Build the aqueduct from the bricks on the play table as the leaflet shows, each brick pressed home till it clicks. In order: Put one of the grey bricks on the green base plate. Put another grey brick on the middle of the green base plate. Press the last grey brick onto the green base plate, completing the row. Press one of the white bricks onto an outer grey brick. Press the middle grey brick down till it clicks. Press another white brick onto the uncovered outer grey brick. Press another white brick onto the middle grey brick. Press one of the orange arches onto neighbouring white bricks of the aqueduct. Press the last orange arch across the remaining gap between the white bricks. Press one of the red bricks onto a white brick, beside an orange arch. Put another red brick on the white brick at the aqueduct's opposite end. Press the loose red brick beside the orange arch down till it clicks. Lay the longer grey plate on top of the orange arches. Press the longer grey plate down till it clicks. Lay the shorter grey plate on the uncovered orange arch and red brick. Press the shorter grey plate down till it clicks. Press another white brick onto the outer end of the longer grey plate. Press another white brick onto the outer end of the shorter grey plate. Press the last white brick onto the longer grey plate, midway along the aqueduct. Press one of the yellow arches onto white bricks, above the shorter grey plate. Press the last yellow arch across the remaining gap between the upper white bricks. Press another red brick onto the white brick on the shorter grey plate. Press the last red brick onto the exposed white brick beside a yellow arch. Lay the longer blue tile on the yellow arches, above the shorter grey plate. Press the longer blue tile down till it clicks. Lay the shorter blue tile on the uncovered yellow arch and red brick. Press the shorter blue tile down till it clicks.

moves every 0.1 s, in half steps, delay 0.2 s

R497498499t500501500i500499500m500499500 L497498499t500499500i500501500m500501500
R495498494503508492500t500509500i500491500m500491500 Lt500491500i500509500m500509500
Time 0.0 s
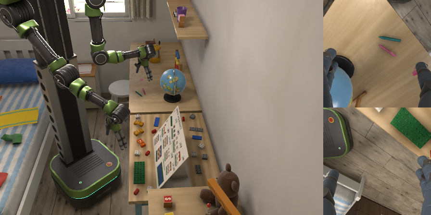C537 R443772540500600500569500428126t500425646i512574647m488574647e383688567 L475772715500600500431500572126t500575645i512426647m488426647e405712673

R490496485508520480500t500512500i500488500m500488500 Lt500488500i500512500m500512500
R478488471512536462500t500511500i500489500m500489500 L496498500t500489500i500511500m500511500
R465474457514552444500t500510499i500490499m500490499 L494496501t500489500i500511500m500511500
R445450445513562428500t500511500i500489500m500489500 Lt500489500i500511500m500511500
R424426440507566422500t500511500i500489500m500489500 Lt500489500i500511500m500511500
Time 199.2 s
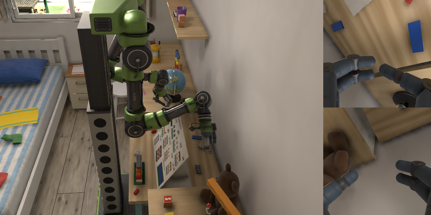C537 R565743497529595486528506596058t500462637i512536637m488537637e473720512 L515781631537593493422535552006t500512629i512489631m488489630e423708619

R503620563509486524500
R499608556508486521500
R497594547507488518500
R496580540506490516500
R495572535506492516500
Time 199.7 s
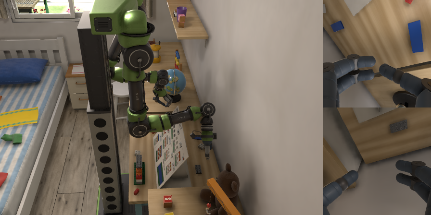C537 R566768511513599494516504599058t500462637i512536637m488537637e478720513 L515781631537593493422535552006t500512629i512489631m488489630e423708619

R494570534506492516500
R495574537505490518500
R490584542506488520500
R489600550506486522500
R485612553507484525500
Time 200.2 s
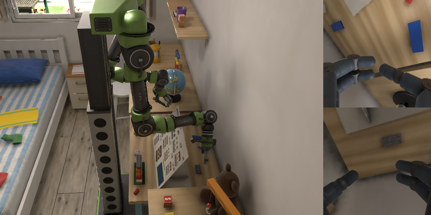C537 R565783518503600498510501599058t500462637i512536637m488537637e483720514 L515782631537593493422535552006t500512629i512489631m488489630e423708619

R487608549506486522500
R487592538505488519500
R491568525
R492546514501496507500
R496526505501498503500
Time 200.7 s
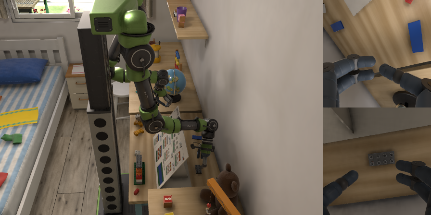C537 R563806528485599501500499600058t500462637i512536637m488537637e495718519 L515782631537593493422535552006t500512629i512489631m488489630e423708619

hold
hold
hold
hold
hold
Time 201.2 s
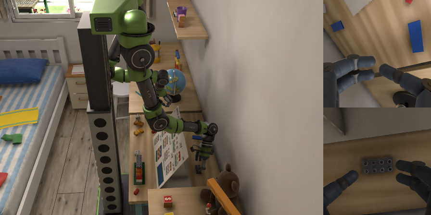C537 R562812530482598502498498600058t500462637i512536637m488537637e499717521 L515782631537593493422535552006t500512629i512489631m488489630e423708619

L498500499
L499500497
R501500498
hold
hold
L498498499
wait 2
R497514503
R494530504
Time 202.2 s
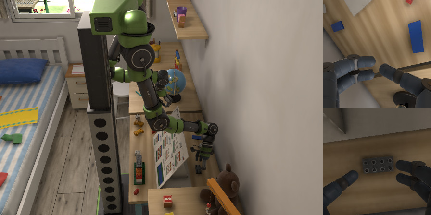C537 R562812530482598502498498600058t500462637i512536637m488537637e500717521 L515782631537593493422535552006t500512629i512489631m488489630e424708620

R494540504
R495540502
R497532501
R499522502501500498500
hold
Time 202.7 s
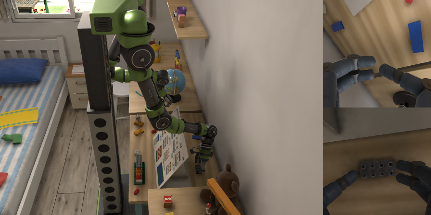C537 R561817530482598502498498600058t500462637i512536637m488537637e503716522 L515782631537593493422535552006t500512629i512489631m488489630e423708620

R498504499
hold
Ri500496494m500496494
Rt500503500i500499500m500498500
Rt500505499i500498501m500497501
Rt500505499
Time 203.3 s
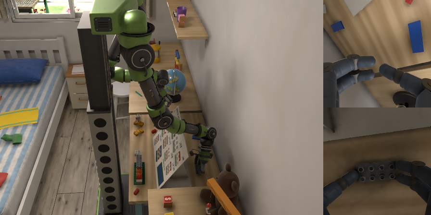C537 R562820531482598502498498600056t500461636i512534635m488535635e504716523 L515782631537593493422535552006t500512629i512489631m488489630e423708620

Rt500505498i500498500m500497500
Rm500497499
Ri500499499m500498499
hold
Ri500499499
Rt500502499
Rm500497499
R497500501500504500500
R498500504500510500500i500499499
R499500508500520500500
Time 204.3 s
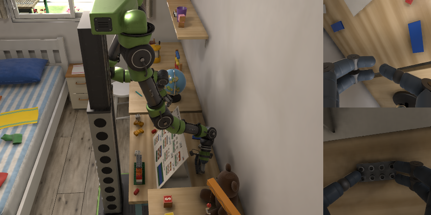C537 R562820531482598502498498600050t500467634i512533635m488535635e504716522 L515782631537593493422535552006t500512629i512489631m488489630e423708620

R499500513500530500500t500502499i500499499m500497499
R497502516500540500500t500503499i500499499
R496502518500548500500t500504498i500498499m500497499
R497500521500550500500m500496499
R497500521500548500500
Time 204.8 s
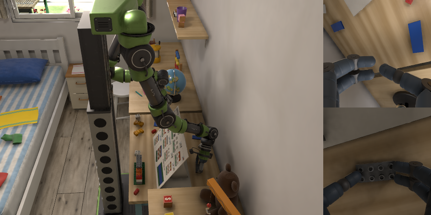C537 R562820532483598504512498599048t500467633i512531634m488533635e507715523 L515782631537593493422535552006t500512629i512489631m488489630e423708620

R497500516500542500500i500498499m500495498
R499500513500534500500
R499500508500522500500
R498500505502512501500
hold
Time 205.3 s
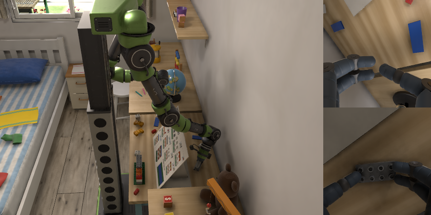C537 R561820537486599509544498590048t500467633i512530634m488533634e512713525 L515782631537593493422535552006t500512629i512489631m488489630e423708620

hold
R498500499500500500500
hold
Rt500503499i500499499m500497499
Rt500501500i500499500m500499500
Rt500499501i500501501m500501501
Rt500497504i500502504m500502504
hold
Rt500498503m500501502
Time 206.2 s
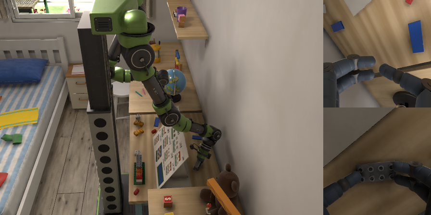C537 R561820537486598510547498588048t500467633i512531634m488534634e513713525 L515782631537593493422535552006t500512629i512489631m488489630e423708620

Rt500498502
Rt500497502
hold
Rt500496502
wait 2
R496490498t500496502
R496478498t500494501i500500495m500497495
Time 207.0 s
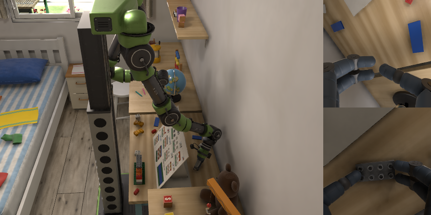C537 R562820537485598509547499588051t500466636i512533637m488535637e513713525 L515782631537593493422535552006t500512629i512489631m488489630e423708620

R496468500t500496500i500494494m500496494
R494462504500502500500i500499494
R490458507500510500500i500498497m500497497
R488458508499520497500i500498499m500496499
R491468505499536497500m500496499
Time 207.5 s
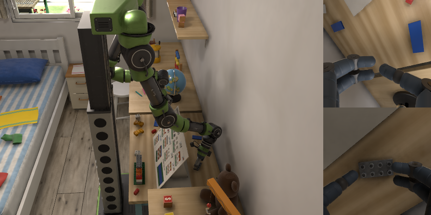C537 R561815537486598510548498588052t500461637i512530631m488531631e508714523 L515781631537593493422535552006t500512629i512489631m488489630e424708620

R494482499497546497500t500503499m500499499
R497494497496552498500t500504496m500498500
R498500495495554498500t500509495m500500501
R500502496495554498500t500502500i500498499m500498500
R502502495495552498500t500501496i500499500m500499500
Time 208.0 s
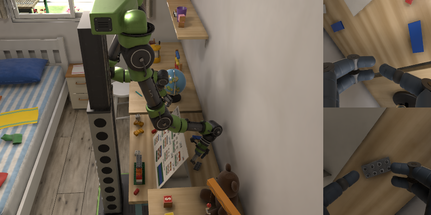C537 R560810538490599511570499572046t500465634i512527631m488528630e504716521 L515781631537593493422535552006t500512629i512489631m488489630e423708620

R502502496496550498500t500501497
R502500496496548498500i500501500
R502498496496548498500t500503499
R502498496496548500500t500501499i500501500
R502496496496548500500t500503499i500498500m500498500
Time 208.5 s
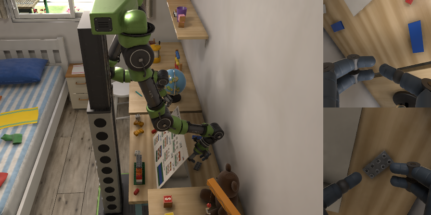C537 R561810537496599510591499542041t500469630i512527630m488527631e504716520 L515782631537593493422535552006t500512629i512489631m488489630e423708620

R501496498496548500500t500502500i500500501m500501500
R501494498494548499500t500502500i500499500m500499500
R501494498494550499500i500501500m500501500
R503492499495552502500
R502494501495554502500
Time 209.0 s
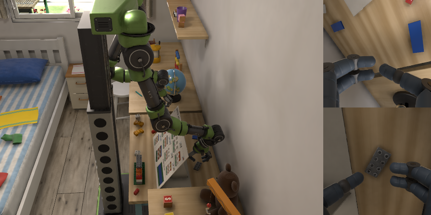C537 R561810537499600507600500509038t500472629i512527631m488526631e504716518 L515782631537593493422535552006t500512629i512489631m488489630e423708620

R502494501495556502500
R503496499494558504500
R503504499494554504500
R501514498494546504500
R500524500497530503500
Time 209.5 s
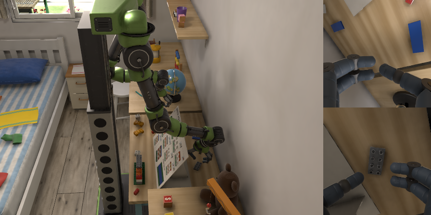C537 R562809537499600503595502470038t500472629i512527631m488527631e502717517 L515782631537593493422535552006t500512629i512489631m488489630e423708620

R500526500497518501500
hold
hold
R498502499
hold
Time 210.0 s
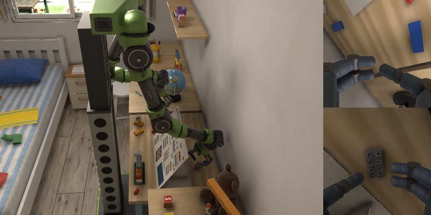C537 R563813537498600501588502453038t500472629i512527631m488527631e504716517 L515782631537593493422535552006t500512629i512489631m488489630e423708620

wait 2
Lt500503503i500498503m500498503
Lt500516513i500485512m500485512
Lt500539519i500462518m500462518
Lt500553513i500448513m500448513
Lt500546504i500453504m500453504
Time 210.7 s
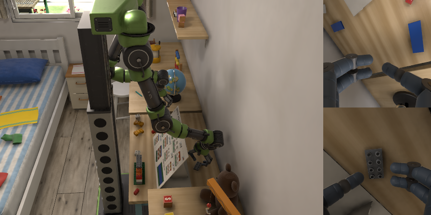C537 R562813536498600501588502453038t500472629i512527631m488527631e504716517 L515782631537593493422535552014t500516634i512485635m488485635e423708620

hold
Lt500512497i500487497m500487497
Lm500495499
Lt500502499
R497508501 Lt500492500i500508500m500509500
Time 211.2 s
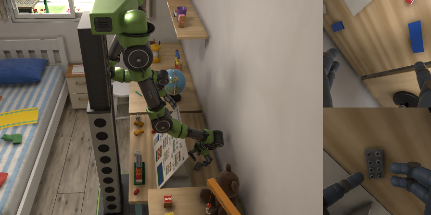C537 R562813536498600501588502453038t500472629i512527631m488527631e504716517 L515782631537593493422535552126t500574646i512428647m488428647e423708620

R494524499 Lt500488500i500512500m500512500
R493536501501500498500 Lt500489500i500512500m500511500
R494540499 Lt500489499i500511499m500510499
R496536498 Lt500489500i500511500m500511500
R498526499 Lt500489500i500512500m500511500
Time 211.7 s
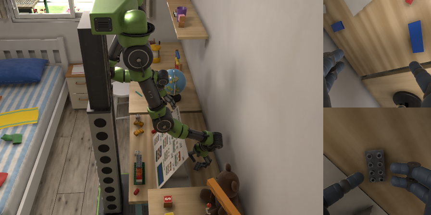C537 R562816537498600501588502453038t500472629i512527631m488527631e506716517 L515782631537593493422535552109t500564646i512438647m488438647e423708620

R498516499 Lt500488500i500512500m500512500
Lt500489500i500512500m500512500
Lt500489500i500512500m500512500
Lt500488500i500512500m500512500
Rt500505500i500495500m500495500 Lt500488500i500511500m500512500
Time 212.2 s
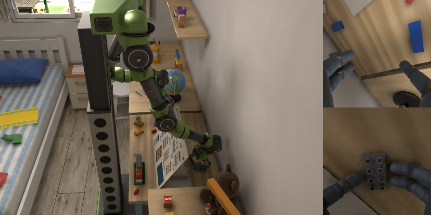C537 R562822536499600501588502453038t500472629i512527631m488527631e510715518 L515782631537593493422535552072t500545646i512457647m488456647e423708620

Lt500498500i500502500m500502500
Rt500505500i500495500m500495500 Lt500494499i500505499m500505499
Rt500505500i500495500m500495500 Lt500499500i500501500m500501500
Rt500505500i500495500m500495500 Lt500495499i500504499m500504499
Rt500505500i500495500m500495500 Lt500498500i500502500m500503500
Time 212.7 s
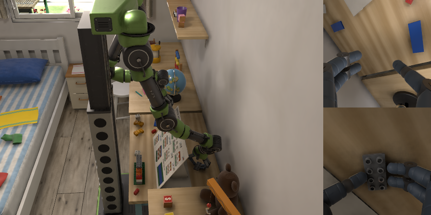C537 R562822536499600501588502453028t500477629i512522631m488522631e510714518 L515782631537593493422535552050t500534645i512468646m488467646e423708620

Rt500501500i500499500m500499500 Lt500497500m500502500
Rt500502499i500499499m500499499 Lt500500501
Rt500502498i500498498m500498498
hold
Rt500503499i500497499m500497499
Rt500504499
hold
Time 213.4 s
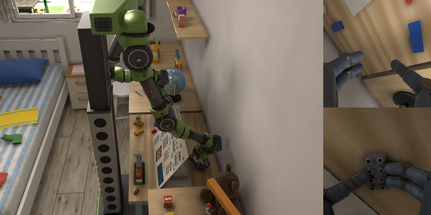C537 R562822537499600501588502453021t500481628i512519630m488519630e510715518 L515782631537593493422535552045t500532646i512470646m488470646e423708620

Ri500496499m500496499
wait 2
R498494499
R498488499
R498480499
R498474499
R497470501
R498464499
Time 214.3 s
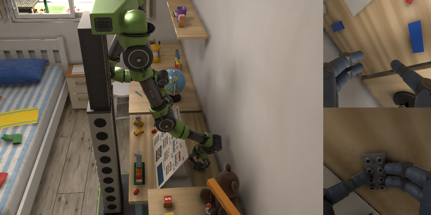C537 R562820536499600501588502453021t500481629i512519631m488519631e508715517 L515782631537593493422535552045t500532646i512470646m488470646e423708620

R502450495502504496500
R507436488502510495500
R516420474506520487500
R526408461509530480500
R533394449511540470500
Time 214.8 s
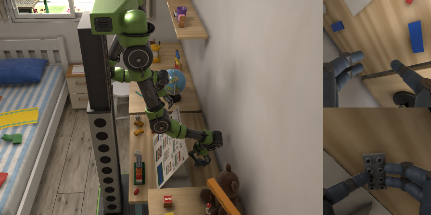C537 R562813536500600501588501452021t500481629i512519631m488519631e501717516 L515782631537593493422535552045t500532646i512470646m488470646e423708620

R539386441510548463500
R541380437508550458500
R544378436504550456500
R545378437500548452500
R545380439496546450500
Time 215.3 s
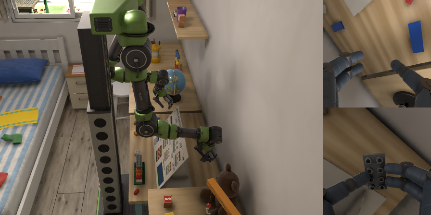C537 R570791526521598505570489430021t500481629i512519631m488519631e485720513 L515781631537593493422535552045t500532646i512470646m488470646e424708620

R540390445493538447500
R534406454490530448500
R524430465490520454500
R518450475488512462500
R509470484
